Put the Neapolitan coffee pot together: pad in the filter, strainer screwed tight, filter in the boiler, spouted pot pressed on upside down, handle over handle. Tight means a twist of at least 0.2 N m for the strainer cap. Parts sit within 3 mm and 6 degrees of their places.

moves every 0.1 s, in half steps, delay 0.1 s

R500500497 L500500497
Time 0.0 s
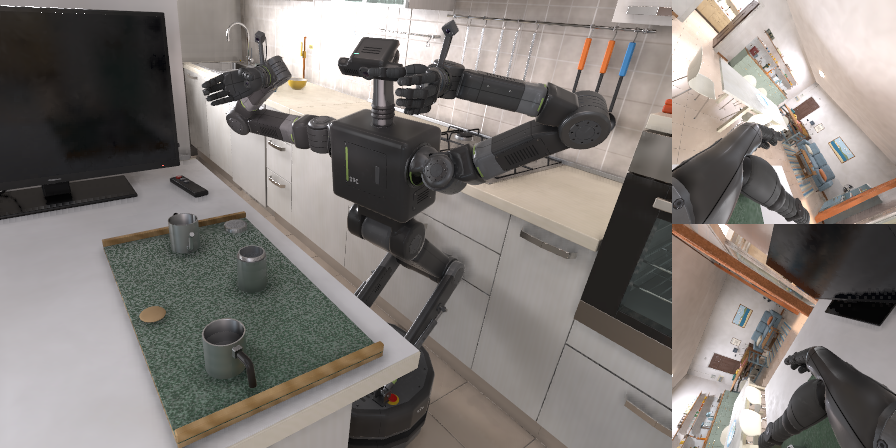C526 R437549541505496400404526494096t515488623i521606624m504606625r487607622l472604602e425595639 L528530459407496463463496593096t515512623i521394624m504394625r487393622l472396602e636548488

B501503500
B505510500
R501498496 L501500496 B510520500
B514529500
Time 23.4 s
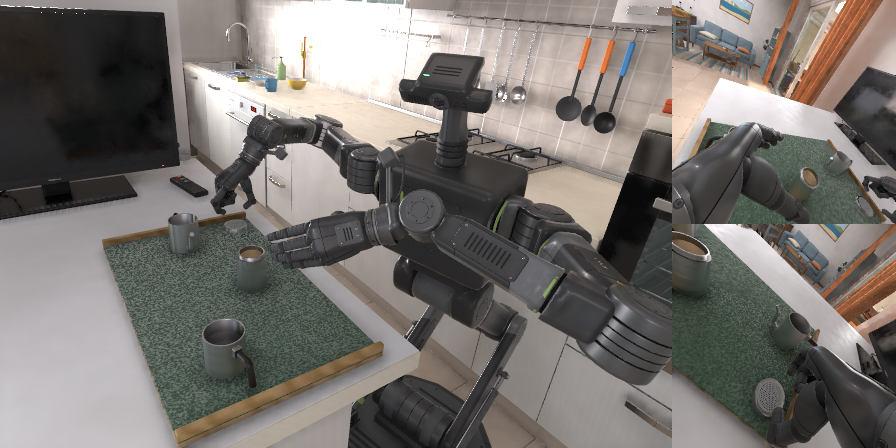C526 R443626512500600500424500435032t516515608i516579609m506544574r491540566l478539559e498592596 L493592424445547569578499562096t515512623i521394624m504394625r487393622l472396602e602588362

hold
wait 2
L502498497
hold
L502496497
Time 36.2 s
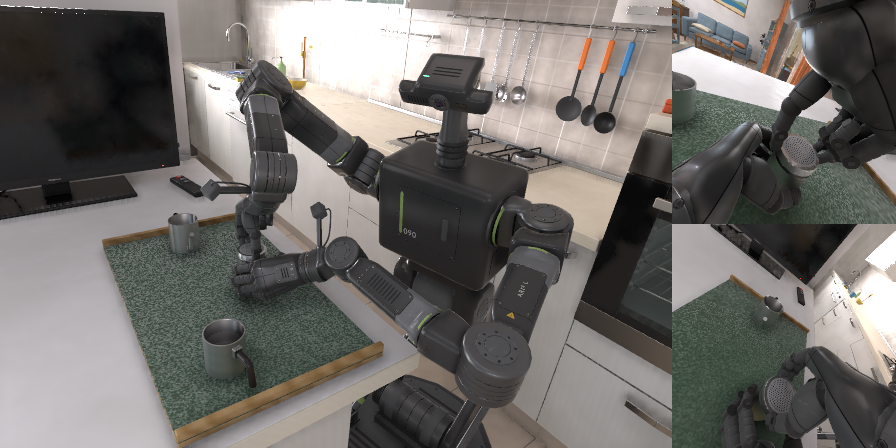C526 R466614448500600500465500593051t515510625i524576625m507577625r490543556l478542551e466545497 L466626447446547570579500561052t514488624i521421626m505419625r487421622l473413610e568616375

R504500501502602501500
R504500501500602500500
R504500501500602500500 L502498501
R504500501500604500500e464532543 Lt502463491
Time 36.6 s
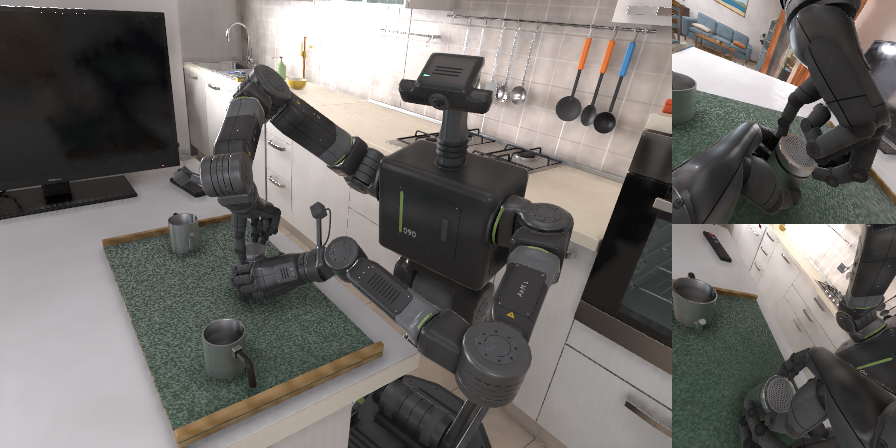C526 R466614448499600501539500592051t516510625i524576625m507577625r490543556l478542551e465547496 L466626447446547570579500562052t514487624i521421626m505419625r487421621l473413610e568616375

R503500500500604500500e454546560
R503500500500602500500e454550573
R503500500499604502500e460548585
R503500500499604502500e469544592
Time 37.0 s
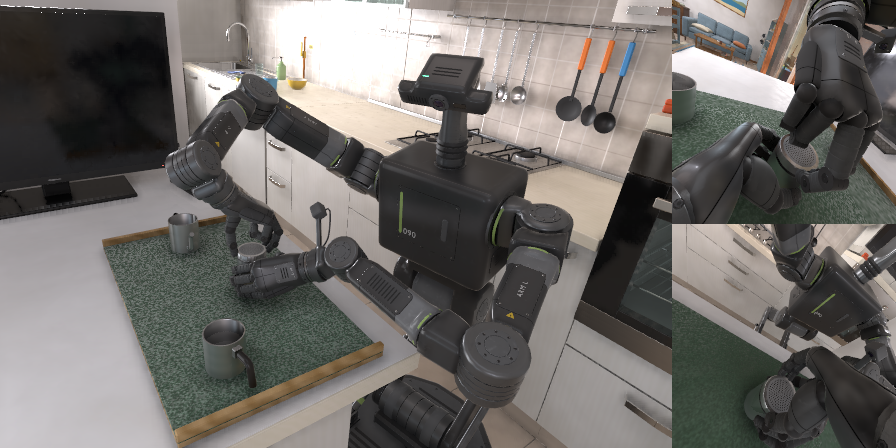C526 R467614448499600502592500540051t516510625i524576625m507577625r490543556l478542551e457554507 L466626447446547570579500562052t515488624i521421626m505420625r487421621l473413610e568616375

R503500500499604502500e481536597
R501500498499604502500
R501500498499602502500e498530594
R501500498499602502500
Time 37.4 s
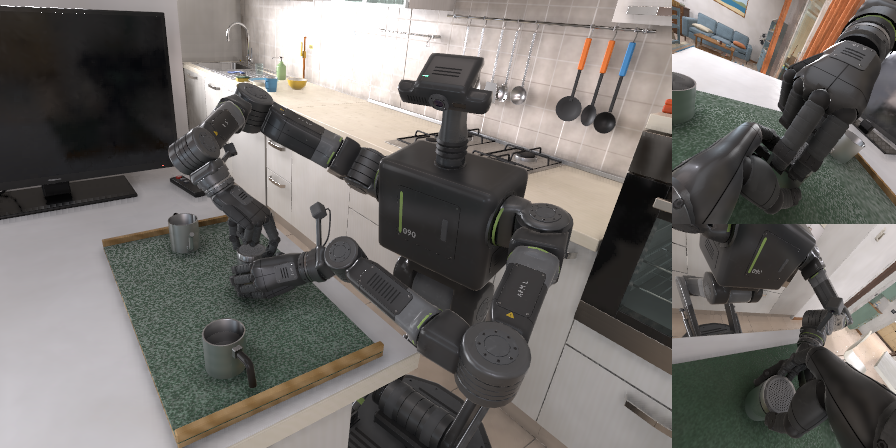C526 R467614448500600503593501464051t516511625i524576625m507577625r490543556l478542551e453561527 L466626447446547570579500562052t514488624i521421626m505420625r487421621l473413610e568616375

R501500498499604502500e511520581
R501498498498598503500
R501498498498560503500
R503498500499522502500
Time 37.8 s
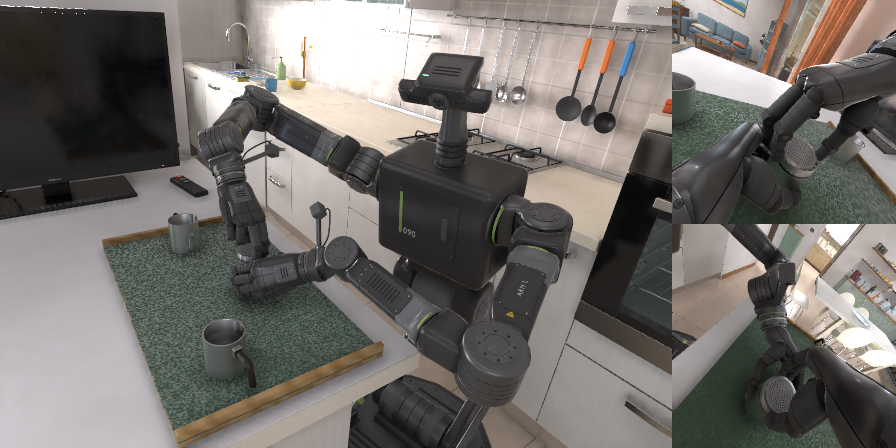C526 R467615447502600503544501410051t517510625i524576625m507577625r490543556l478542551e455564543 L466626448446547570579500561052t514488624i521421626m505420625r487421621l473413610e568616375

hold
hold
R503500500499498502500t501529495i498486497m499486496 Lt503463491
R502500501t500510499i499495499m500495499e496512502
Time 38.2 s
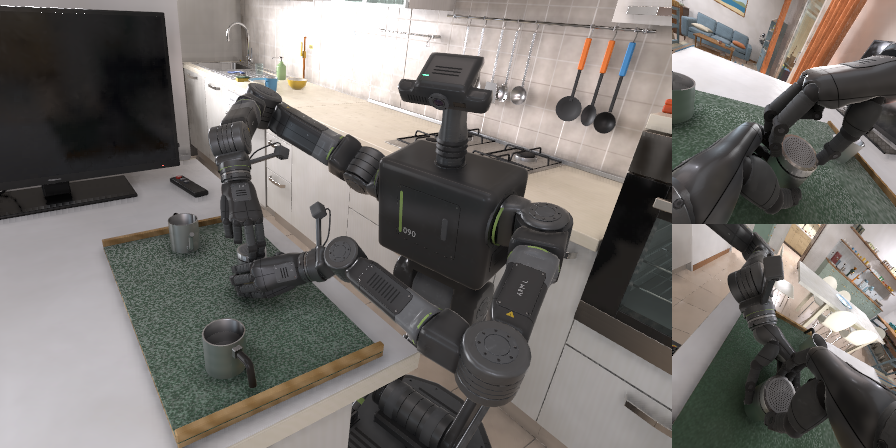C526 R467615447502600502535501406051t517510625i524576625m507577625r490543556l478542551e456564545 L466626448446547570579500561052t515488624i521421626m505420625r487421621l473413610e568616375

R500500503499496502500t500499500i500501500m500501500e493520502
R500502503499488502500t500499500i500501500e493518500
R499502502499458502500t500498500i500501500m500501500
R500500503499424502500t500498500i500501500m500502500
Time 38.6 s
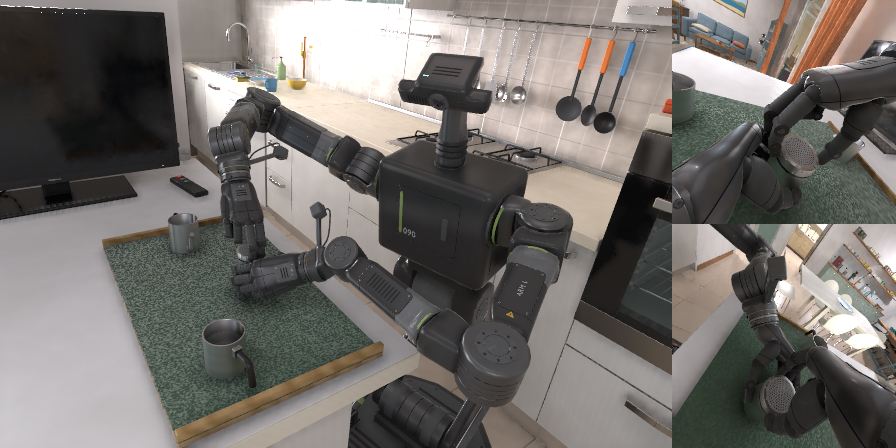C526 R467615447501600501539500408056t517508624i524579625m506579626r490543556l478542551e455566545 L466626448446547570579500561052t515488624i521421626m505420625r487421621l473413610e568616375

R502498501500404500500t500496500i500505500m500505500r500499501l500499501
R503498500500398500500t499496500i500509500m500509500r500500503
R504498498498396499500t498498500i500509500m500508500r500499504l500499504
R503498500498396499500t498500500i500503500m500504500r500498507e492496406
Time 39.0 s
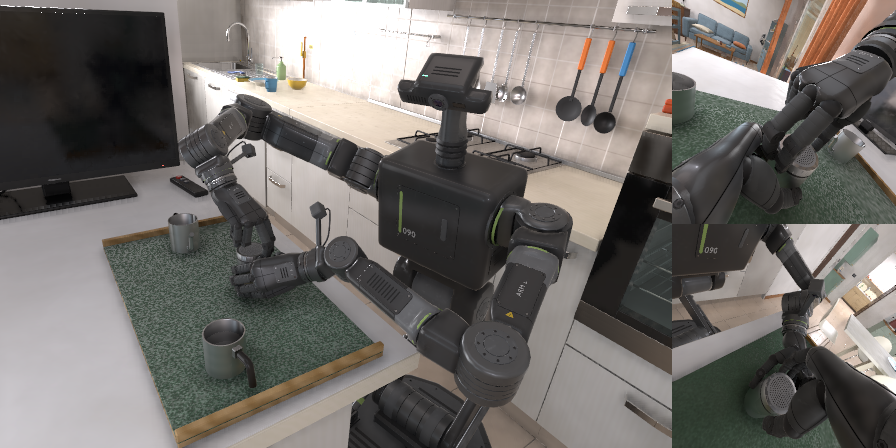C526 R466615448500600501587500450066t517505625i524585626m506585626r490543557l478541551e451569532 L466626448445547569579500562052t516488624i521421626m505420625r487422621l473413610e568616375

R504498501500396500500t499501500l501499506e502486406
R506498499500398500500t500502500r500500503l501500503
R503498500500396500500t500501500i500499500m500500499r500500502l500500503
R503498500499396502500m500499500l500500502e515486421
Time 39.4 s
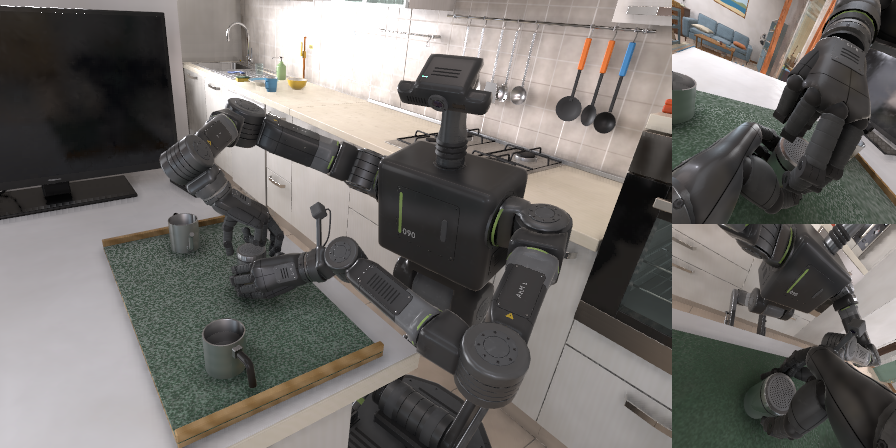C526 R466615448501600500597499524069t515505624i524588626m506589626r490541564l479540557e450568513 L466626447445547569579500562052t516488624i521421626m505420625r487422621l473413610e568616375

R503498500499396502500e528460434
R503496500500398503500r500499501e542436439
R503496500500396503500l501499501e543438454
R503496500499396502500e535452471
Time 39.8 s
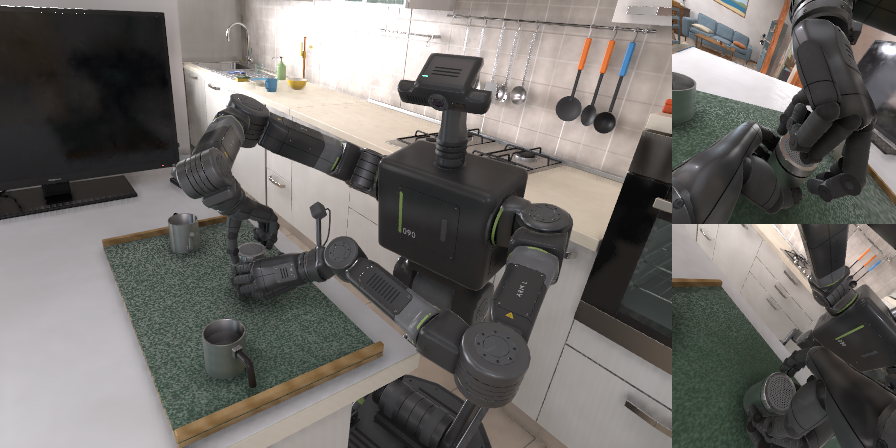C526 R466615447502600500553499585068t515505624i524588626m506588626r490541565l478540559e456561499 L466626447445547569579500562052t516488624i521421626m505420625r487422621l473413610e568616375

R503498500500398500500e538448484
R502498501500398500500t498499500e541442496
R502498501499396502500e526458512
R502498501498396499500
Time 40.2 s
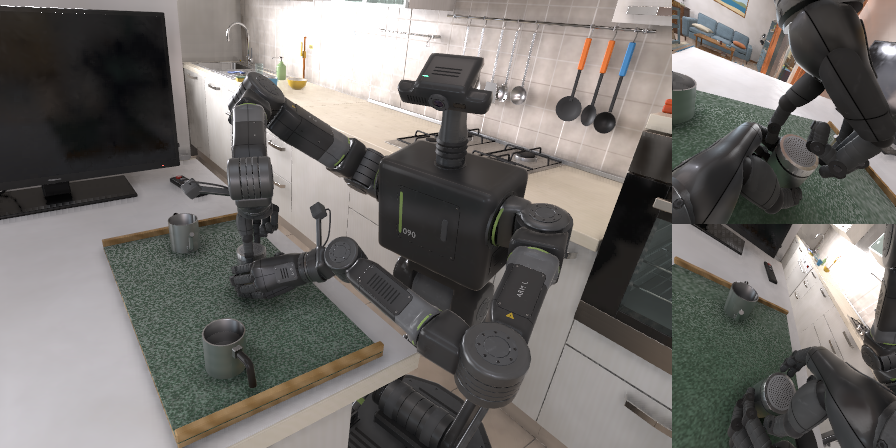C526 R466615447502600501479499598067t516506625i524588626m506588626r490540566l479539560e464549495 L466626447445547570579500562052t516488624i521421626m505420625r487422621l473413610e568616375

R502498501498396499500e491494541
R502498501498396499500
R503496500498396499500e484504563
R503498500497398500500 Lt501463491i500520496m499511498r501505500
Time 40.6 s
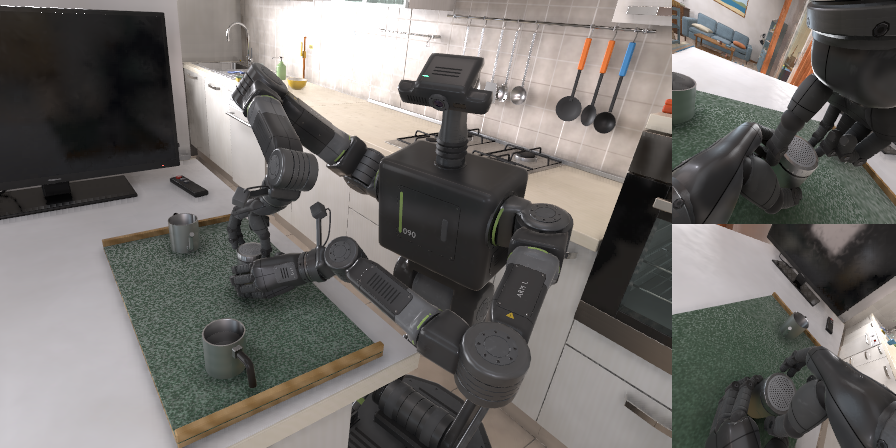C526 R466615448502600501417501555067t515506625i524588626m506588626r490540566l479539560e463547504 L466626447446547570579500562052t516488624i521421626m504420625r487422621l473413610e568616375

R503498500499398502500
R502498501500396500500
R503498502498396499500
R503498502498398499500
